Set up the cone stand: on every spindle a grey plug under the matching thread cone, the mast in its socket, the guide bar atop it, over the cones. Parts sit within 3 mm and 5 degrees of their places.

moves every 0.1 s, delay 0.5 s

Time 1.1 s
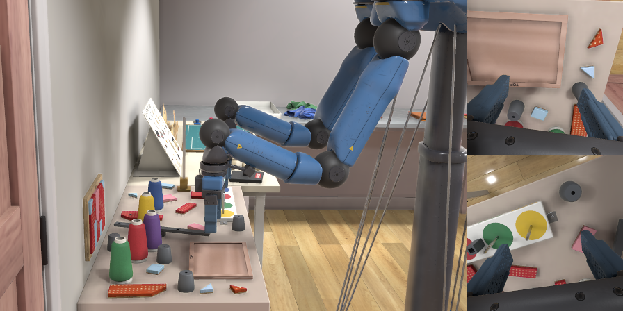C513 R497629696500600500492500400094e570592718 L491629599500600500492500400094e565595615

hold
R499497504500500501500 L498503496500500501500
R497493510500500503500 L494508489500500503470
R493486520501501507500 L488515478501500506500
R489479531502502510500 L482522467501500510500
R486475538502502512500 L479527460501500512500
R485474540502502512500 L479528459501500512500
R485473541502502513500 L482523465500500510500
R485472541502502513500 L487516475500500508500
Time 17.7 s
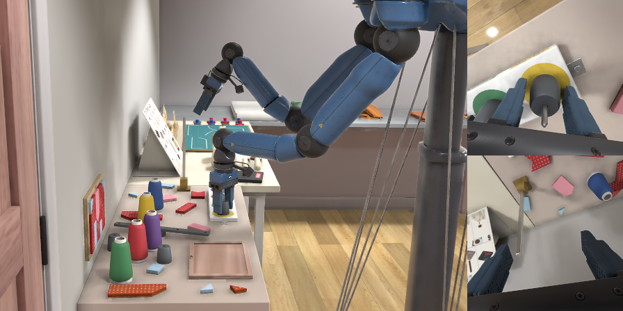C513 R472583764453588507484500401094e558584745 L496654704500600500443501418050e559585657

L509488448501498502500
L509495445501498502500
L509500445501498502500
L509503445501498502500
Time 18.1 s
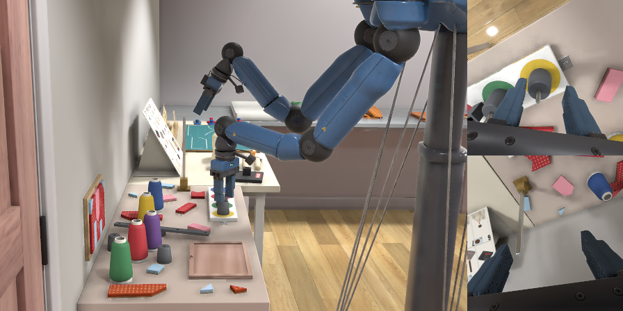C513 R472583764453588507484500401094e558584745 L497640699498600501444500417063e563589652

L508504446501498502500
L505504446501498502500
L503505445501498502500
L501506444501498502500
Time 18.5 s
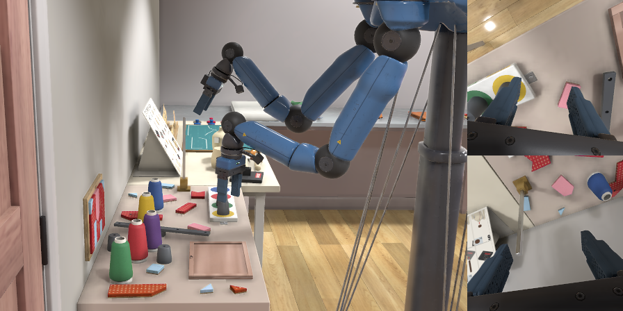C513 R472583764453588507485500401094e558584745 L501637675495600503446500416064e574597639

L499505445500498502500
L497504446500498502500
L495505446501499503500
L493505446501499503500
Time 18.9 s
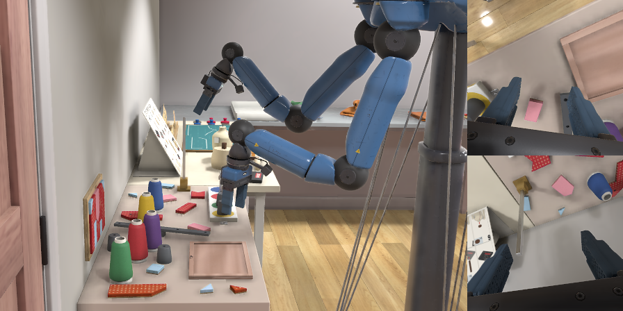C513 R472583764453588507485500401094e558584745 L504639652491599506449500414064e584601629

L493505446500498502500
L491504445500498502500
L490504446501498502500
L489504446501498503500
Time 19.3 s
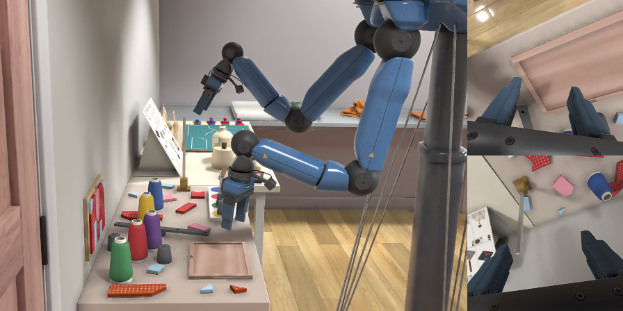C513 R472583764453588507485500401094e558584745 L503641628487599507451500413064e588602624

L488505447501498503500
L488504447501498502500
L487504447501498502500
L487504448500498502500
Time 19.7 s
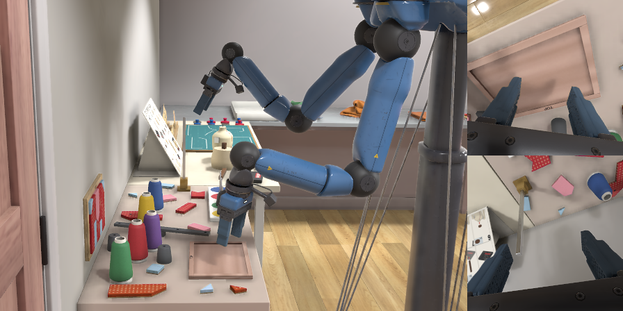C513 R472583764453588507484500401094e558584745 L500643604484598509453500412064e585601619

L488503456500499502500
L491502468500499502500
L496501481
hold
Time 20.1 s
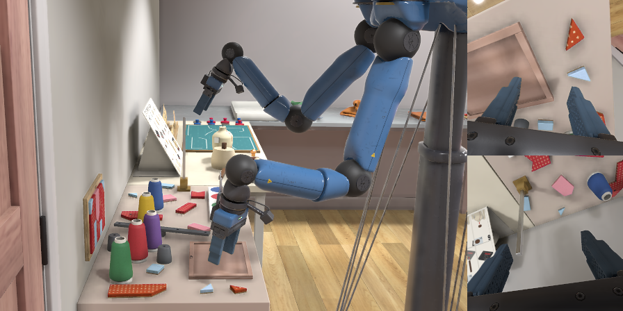C513 R472583764453588507485500401094e558584745 L495645580480597511455501411064e577598610

L500499500
hold
hold
B501499495
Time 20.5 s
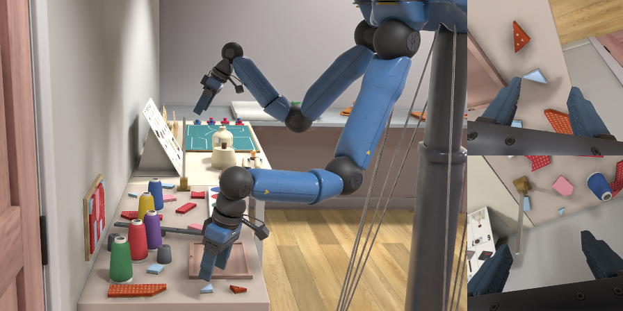C513 R472583764453588507484500401094e558584745 L492647566478597511457500410064e572595604

B506495482
B511490464
R499502504500500500500 L499499502500500500500 B516486449
L498499504 B518484443
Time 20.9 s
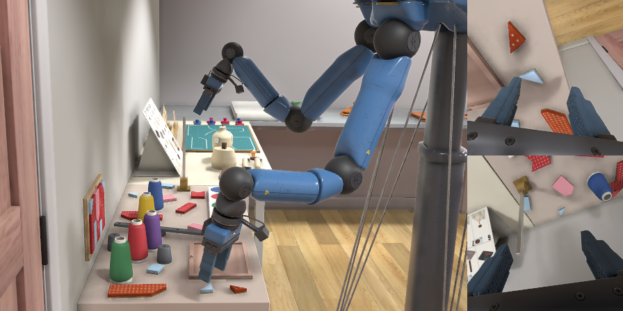C513 R472583764453588507484500401094e558584745 L492646565478597511457500410064e572595603

B517484444
B514487453
B509492468
B503497486
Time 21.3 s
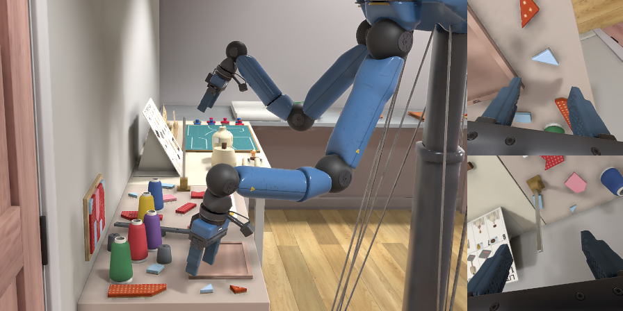C513 R478582781454588512475500403094e561584755 L478647582479597513448500415064e561595613

hold
hold
hold
hold
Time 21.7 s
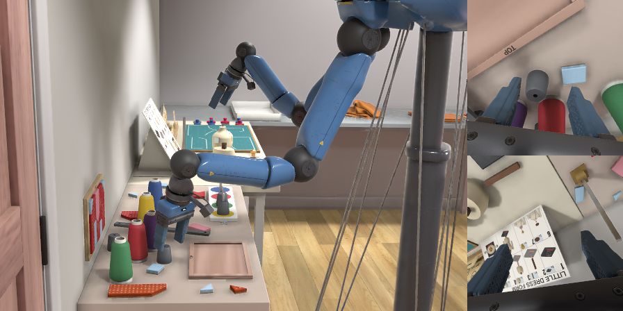C513 R488584811456588518461499408094e567584771 L460646613481597515436500423064e547595629

hold
hold
hold
hold
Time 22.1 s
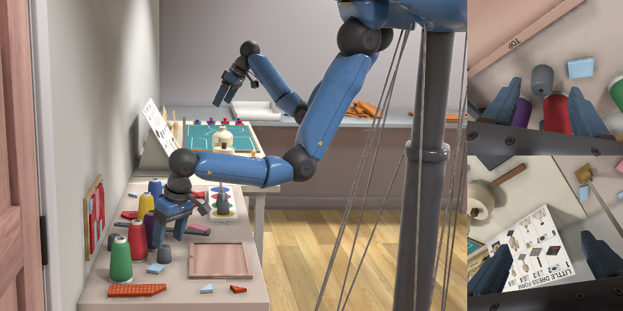C513 R490582809456588519461500408094e568584770 L461647612481597516436500423064e547595629

hold
L499504502
L498510505
L496517506
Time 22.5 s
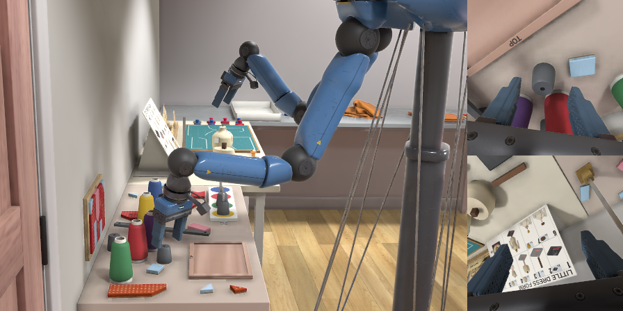C513 R489583810456588518461500408094e568584771 L460646613481597516436500423064e547595630

L495522506
L496520504
L498514502
L499506501
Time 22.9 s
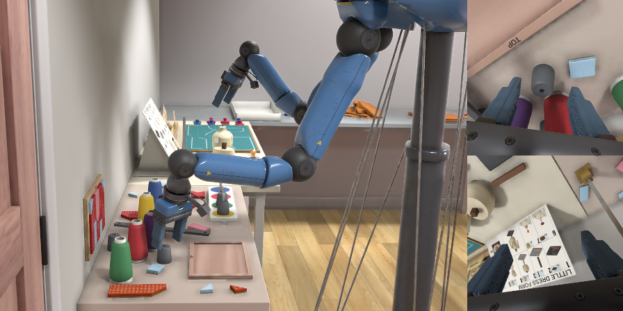C513 R490583810456588519461500408094e568584771 L460649613481597516436500423064e547595630

hold
hold
L501500500500500500460
L501500500500500500460
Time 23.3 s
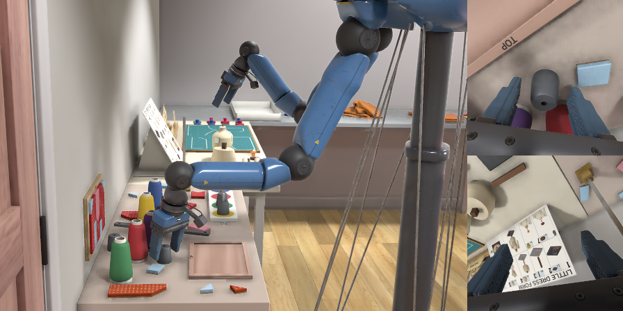C513 R489583810456588519461500408094e568584771 L458657615481597516436500423064e545594630

L500500500500500500460
hold
hold
L500499500500500500460
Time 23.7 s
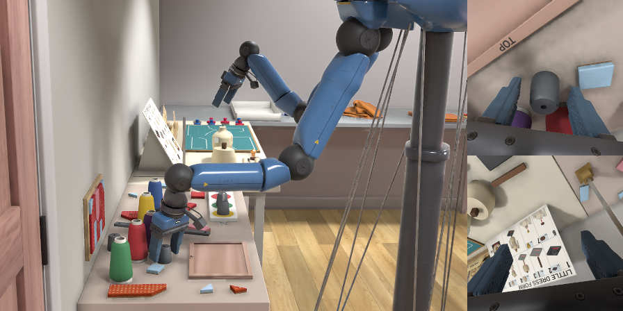C513 R490583810456588519461500408094e568584771 L458657615481597516436500423064e545594630

L500499500500500500461
hold
L500498500
L501491500
L502483503
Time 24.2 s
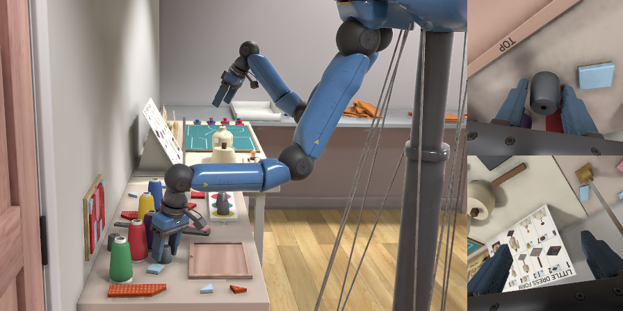C513 R489583810456588519461500408094e568584771 L458657615481597516436500423039e545594630

L506478518500501500500
L509475534500503500500
L512478544500503500500
L514483548500503500500
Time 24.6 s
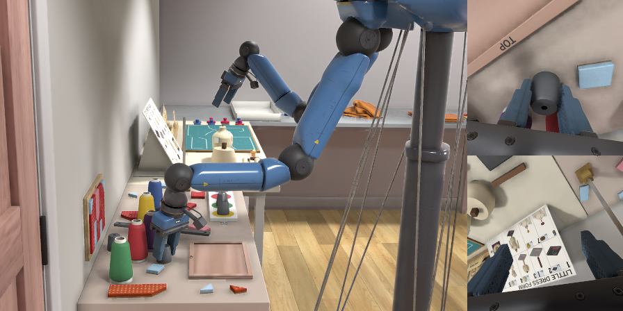C513 R489583810456588519461500408094e568584771 L458656615481597516436500423037e545594630

L514487550501503500500
L514488550501503499500
L514489550501503499500
L514489550501503500500
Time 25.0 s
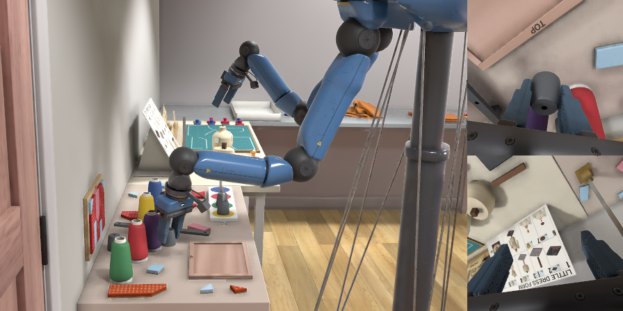C513 R490583810456588519461500408094e568584771 L461646628481597516434499425037e550597635

L514489550500503500500
L514489550500503500500
L514489550501503500500
L514490550501503500500
